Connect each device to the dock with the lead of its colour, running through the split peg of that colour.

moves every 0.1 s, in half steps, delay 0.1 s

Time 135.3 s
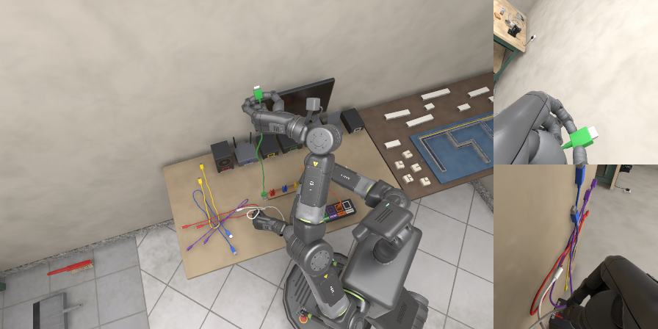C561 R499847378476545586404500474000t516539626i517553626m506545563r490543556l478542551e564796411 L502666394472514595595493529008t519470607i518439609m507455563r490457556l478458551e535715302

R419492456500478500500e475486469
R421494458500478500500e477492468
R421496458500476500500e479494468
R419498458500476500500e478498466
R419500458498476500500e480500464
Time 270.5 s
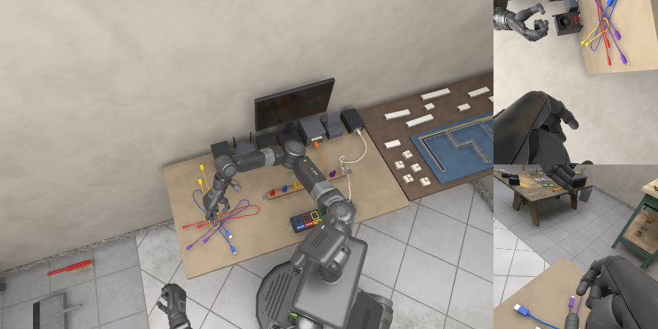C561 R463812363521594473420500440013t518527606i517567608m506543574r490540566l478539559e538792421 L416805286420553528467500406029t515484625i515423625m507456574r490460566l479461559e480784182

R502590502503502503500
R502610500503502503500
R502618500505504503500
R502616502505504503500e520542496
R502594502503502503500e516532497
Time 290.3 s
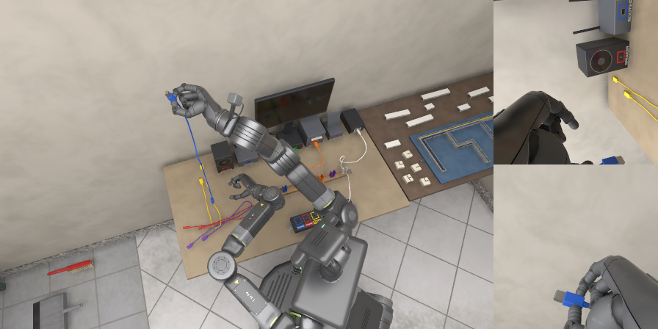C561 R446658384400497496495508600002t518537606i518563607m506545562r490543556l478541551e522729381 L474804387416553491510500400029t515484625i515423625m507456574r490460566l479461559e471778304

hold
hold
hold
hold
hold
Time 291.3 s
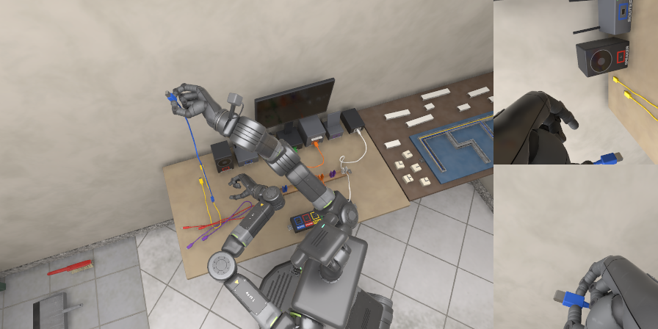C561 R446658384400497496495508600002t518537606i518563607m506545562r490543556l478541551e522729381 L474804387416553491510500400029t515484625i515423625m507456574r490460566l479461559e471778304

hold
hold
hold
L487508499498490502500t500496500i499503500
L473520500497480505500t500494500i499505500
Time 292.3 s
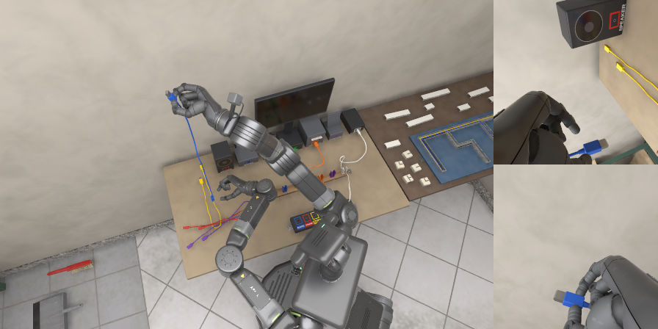C561 R446658385400497496495508600002t518537606i518563607m506545562r490543556l478541551e522729381 L461813387418546466537496407012t516472623i516434624m507456573r490460565l479461559e477782310

L461506482t499505502i499495502m500500501r500500501l500500501
L481500488t499505501m500500501
Lt499507501i499493501
hold
hold
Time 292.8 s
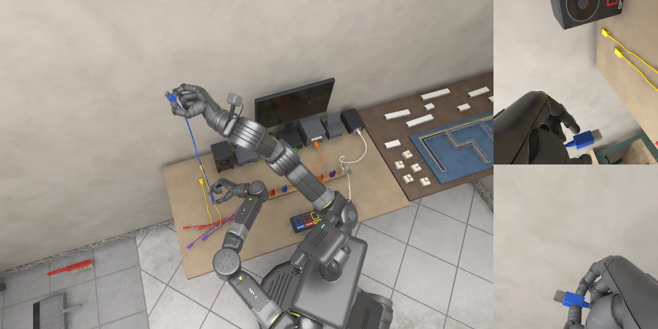C561 R446658384400497496495508600002t518537606i518563607m506545562r490543556l478541551e522729381 L454815384419545462540497409018t515476624i515430625m506456574r490460566l478461560e474784308

hold
hold
L499496494
hold
L501498494
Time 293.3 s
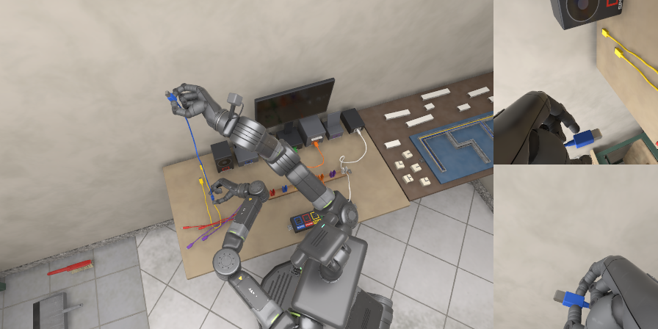C561 R446658384400497496495508600002t518537606i518563607m506545562r490543556l478541551e522729381 L454815384419545463540497409019t515477624i515430625m506456574r490460566l478461560e474784307

L501498496
hold
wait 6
L503498503t500495500i500504500
L502496510502500500500i500505500
Lt500495500i500505500
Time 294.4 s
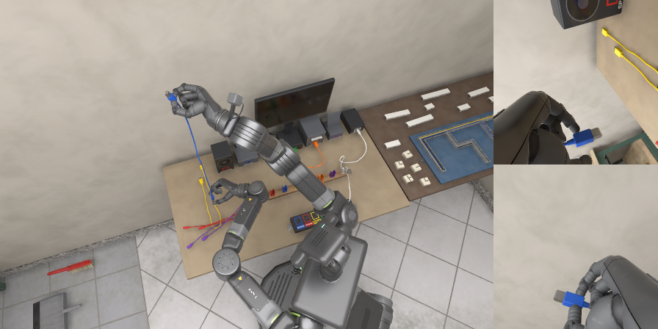C561 R446658384400497496495508600002t518537606i518563607m506545562r490543556l478541551e522729381 L454815384419545462540497409018t515476624i515430625m506456574r490460566l478461560e474784308

Lt500496500i500505500
L502498498t500496500i500505500
Li500505500
Lt500497500i500505500
Lt500496500i501505500
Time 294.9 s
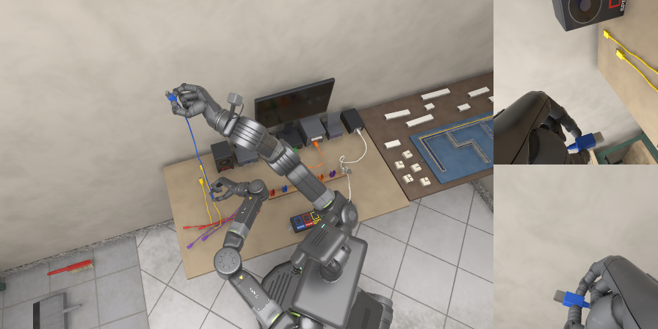C561 R446658384400497496495508600002t518537606i518563607m506545562r490543556l478541551e522729381 L454815385419545463540497409007t515469624i515438626m506456574r490460566l478461560e475784308

Lt500496500i501506500
Li501504498l501500499
Lt501492497i501509496m500500498r500500498l501500498
Lt502486495i502513494m500500497r500500497l501500497
Lm500500497r500500497
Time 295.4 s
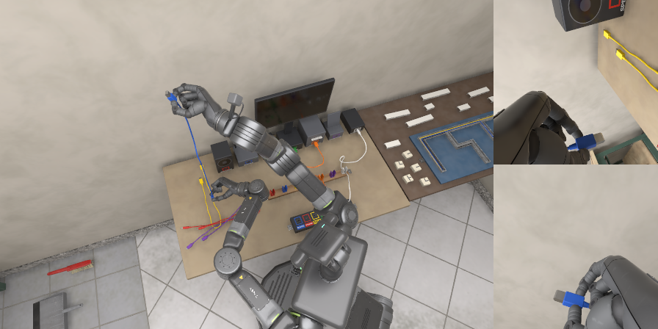C561 R446658384400497496495508600002t518537606i518563607m506545562r490543556l478541551e522729381 L454815386419545463540497409004t515468625i516442625m506456574r490460566l479461559e475784308

Lt501486496i502513496m500500497r500500497l501500497
Lm500500497r500500497
Lm500500497r500500497l500500498
Lt502486495m500500497r500500497l500500498
hold
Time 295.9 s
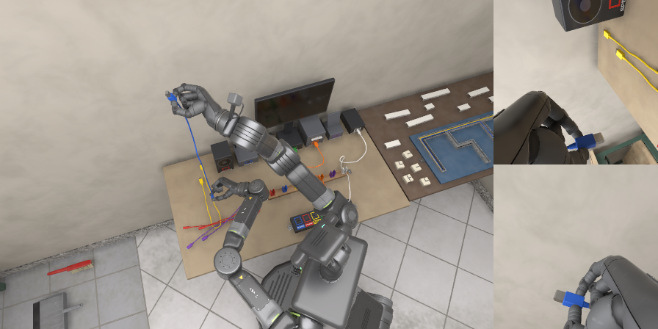C561 R446658384400497496495508600002t518537606i518563607m506545562r490543556l478541551e522729381 L454815386419545463540497409003t515467624i516442625m506456569r490460561l479461555e475784308

Lm500500497r500499497l500499498 B500501497
B500503490
Lt502487496m500500497l500499498 B499507480
B499511469
Lm500499498r500499499l500499499 B499515460
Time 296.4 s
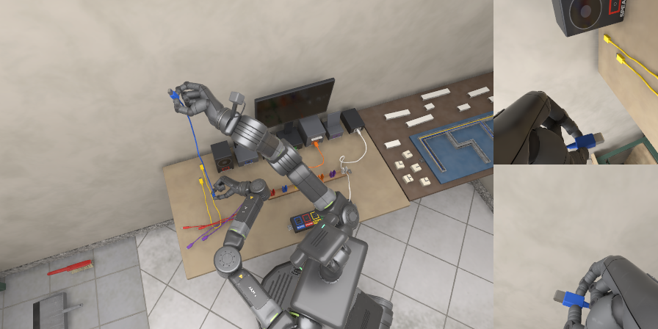C561 R448658387400497499498508600002t518537606i518563607m506545562r490543556l478541551e524729381 L456815388418545465538497407003t515466624i516442626m506456565r490459557l478460552e475784309

B499517451
B499520443
Lm500500499r499499499 B500522436
B500525430
B499526425
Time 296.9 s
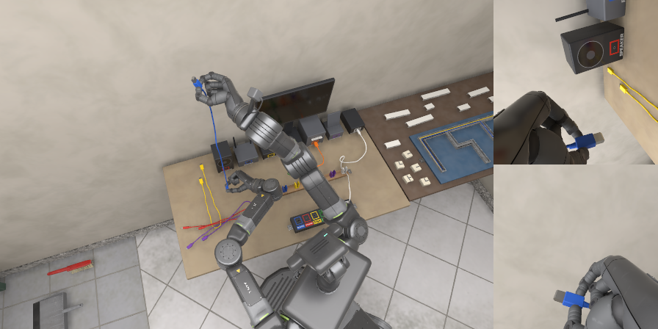C561 R463658397402497517517508598002t518537606i518563607m506545562r490543556l478541551e537729378 L472815397413545481520497402003t515467624i516442626m507455563r490458556l478459551e475784316

B499527422
B500528420
B500529418
B499528419
B499528421
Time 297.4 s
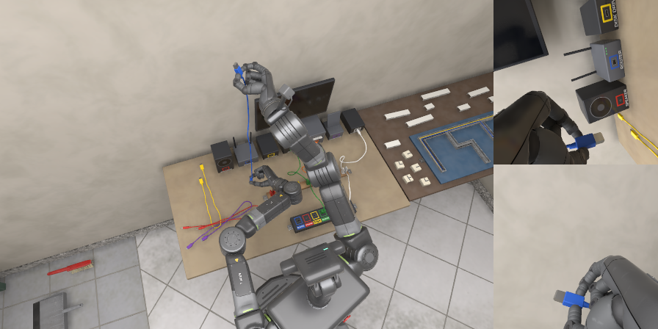C561 R491658408411497545545508589002t518537606i518563607m506545562r490543556l478541551e555729368 L498815405411545507490497401003t515467624i516442626m507455563r490458556l478459551e478784327

B500527424
B500526427
B499523433
B499520442
B499518448
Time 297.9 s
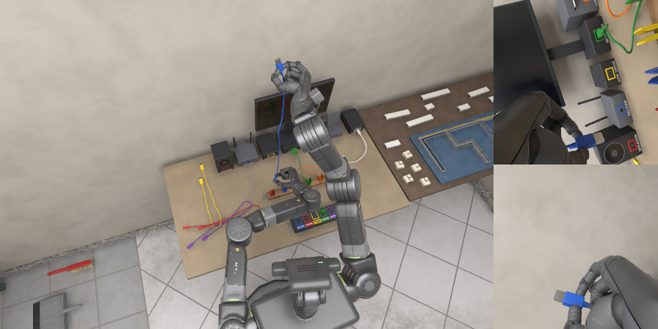C561 R517658410427497568567508573002t518537606i518563607m506545562r490543556l478541551e569729355 L524815406417545531464497407003t515467624i516442626m507455563r490458556l478459551e484784336

B499515456
B499512466
B500509476
B500505486
hold
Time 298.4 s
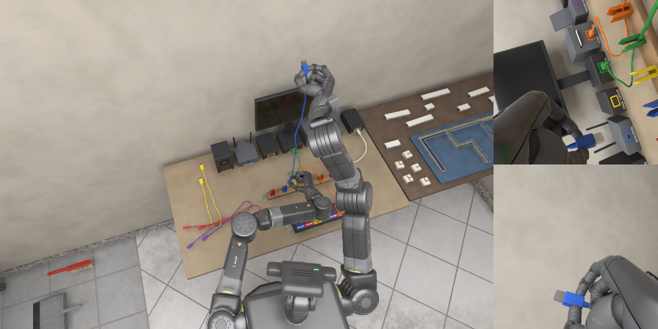C561 R532658408438497578578508562002t518537606i518563607m506545562r490543556l478541551e575729346 L538815403422545544450497413003t515467624i516442626m507455563r490458556l478459551e488784340

hold
hold
hold
hold
hold
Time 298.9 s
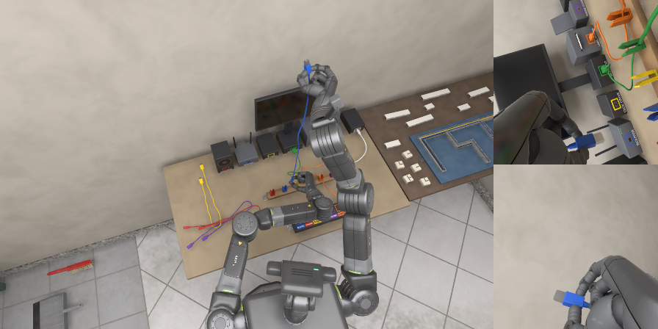C561 R534658409438497579578508562002t518537606i518563607m506545562r490543556l478541551e575729345 L539815403423545544449497414003t515467624i516442626m507455563r490458556l478459551e489784340

hold
hold
hold
hold
R490516512500498498500 L502502481500510498500t502484495i503516494r500499500
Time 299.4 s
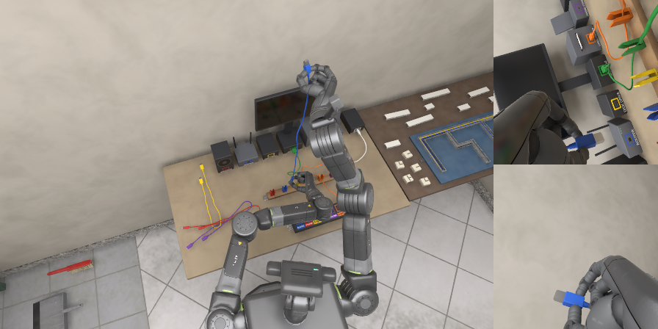C561 R533658409438497579578508562002t518537606i518563607m506545562r490543556l478541551e575729345 L539815403423545544449497414003t515467624i516442626m507455563r490458556l478459551e489784340

R484538530498496498500t501512493i502488495 L506508462499522496500t503480493i504521491
R478562550497496497500t501511493 L508514443497532495500t503479492
R476574560497494495500i502489495 L510518432497538495500t503478492i504523490e438524505
R474582567495492495500 L512520424496544493500e435540502
R476582567495492495500t501510494 L512520424496546493500
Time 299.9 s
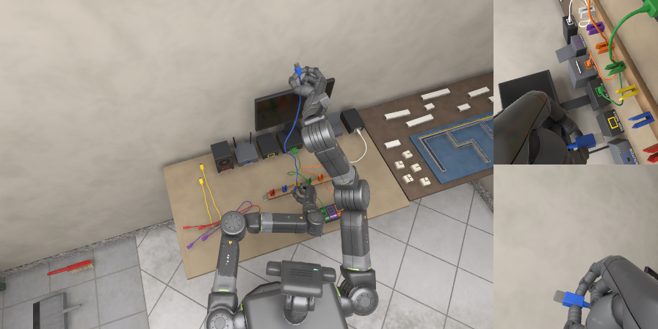C561 R529673421435501576576507565002t518537606i518563608m506545562r490543556l478541551e576738352 L542819391438549562428498430003t515466624i516442625m507455563r490457556l478459551e478787342

R473584565497494495500 L511520422496544493500i504522491e439534495
R475584565497494495500 L512524424496542493500e444548490
R478586558495494497500 L510536434496538493500e452554486
R481584545497494497500 L507550449497530495500e460544486
R488576527 L503564469499520496500
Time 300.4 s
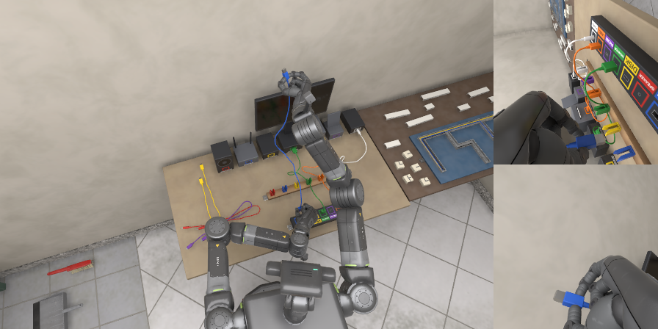C561 R523696438431507572572507569002t518537606i518563607m506545562r490543556l478541551e576753359 L547827373469554578407502462002t515466624i518442626m507455563r490457556l478459551e463798340

R495564513e521546514 L502570483500510498500
R498552502498500500500e517538511 L502568489
R500540498e514532507 L499554496e498528490
R497524497 L498532498
Lt505478492i502522490
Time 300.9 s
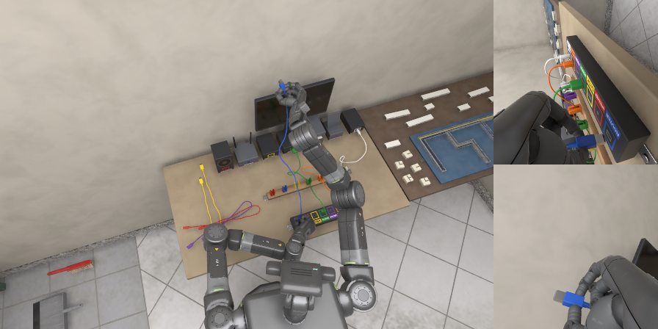C561 R522712441430508571572507569002t518537606i518563607m506545562r490543556l478541551e581766363 L547844370475555580405503469002t515466624i518442626m507455563r490457556l478459551e459809337

hold
hold
hold
hold
R498496498
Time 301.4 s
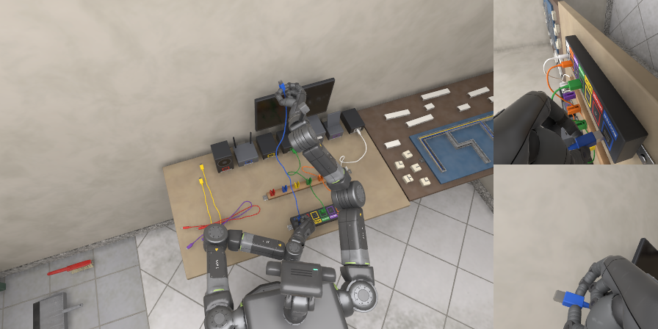C561 R522712441430508571572507569002t518537606i518563607m506545562r490543556l478541551e581766363 L547844370475555580405503469003t517466624i516443626m507455563r490457556l478459551e459809337

L500498500
R497498497
R497498497 Lt501478491
hold
hold
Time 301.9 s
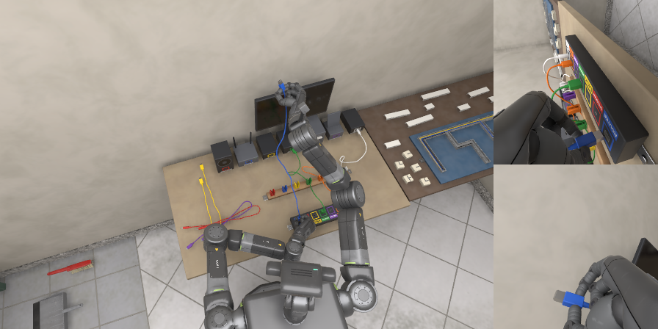C561 R522712441430508571572507569002t518537606i518563607m506545562r490543556l478541551e581766363 L547844370475555580405503469003t517466624i516443626m507455563r490457556l478459551e459808337

L499500496501506506500
L499502496505510511500
L497502497505512513500
L499502496505510511500
L500504498
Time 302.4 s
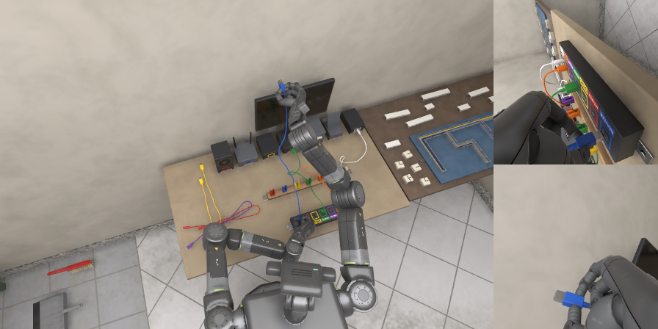C561 R522712441430508571572507569002t518537606i518563607m506545562r490543556l478541551e581766363 L547845370477551583403496475003t517466624i516442626m507455563r490457556l478459551e459807337

L500508498500502502500
L498510498t500478492
L498508498
hold
hold
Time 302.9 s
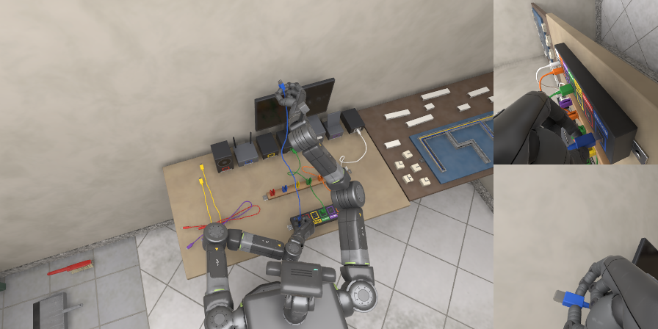C561 R522712441430508571572507569002t518537606i518563607m506545562r490543556l478541551e581766363 L548847370477550583403495477003t515466624i516442626m507455563r490457556l478459551e459807337

hold
L497502497
hold
hold
L498502498
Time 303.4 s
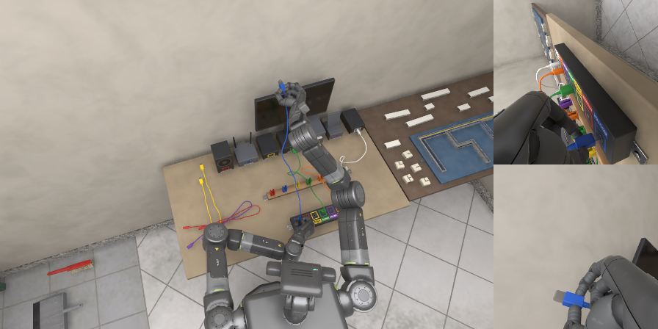C561 R522712441430508571572507569002t518537606i518563607m506545562r490543556l478541551e581766363 L548847370477550583403495477003t515466624i516442626m507455563r490457556l478459551e459807337

hold
L497502497500498500500t504472488i506529485
L495504497501496496500t505462480i508538477
L495506497502496491500t506462480
L495508497501496494500t506461479i509539476
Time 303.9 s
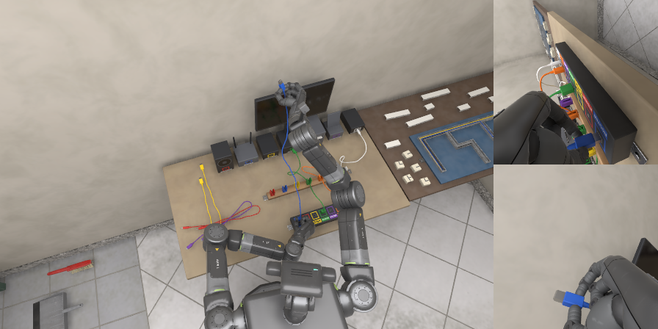C561 R522712441430508571572507569002t518537606i518563607m506545562r490543556l478541551e581766363 L548847370477550584403497475002t515465624i516442625m507455563r490457556l478459551e459808337

L495512497
L497512497
L495514497
L495516497
L493518497t508464481i509541475
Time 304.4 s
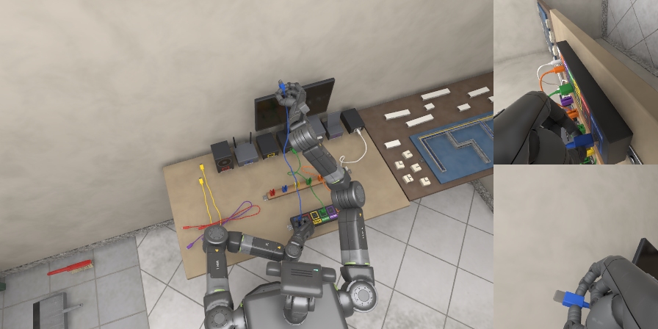C561 R522712441430508571572507569002t518537606i518563607m506545562r490543556l478541551e581766363 L548848370477550584403500474001t513464623i516441626m507455563r490457556l478459551e459810336

hold
hold
hold
L495512495499500494500
L498510492501498485500
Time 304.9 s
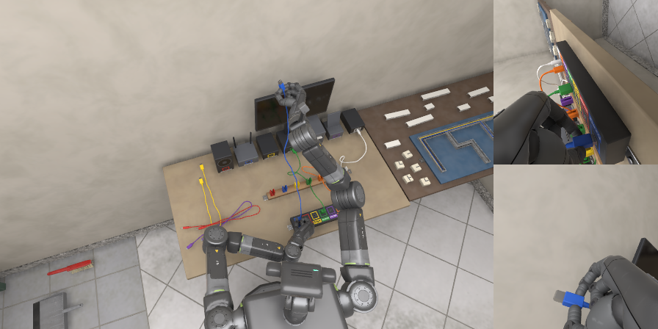C561 R522712441430508571572507569002t518537606i518563607m506545562r490543556l478541551e581766363 L548849370478549584403501474001t512464623i516441626m507455563r490457556l478459551e459811336

L498508492501498487500
L498508492t511464482
L498508498
L495508505
L493508508
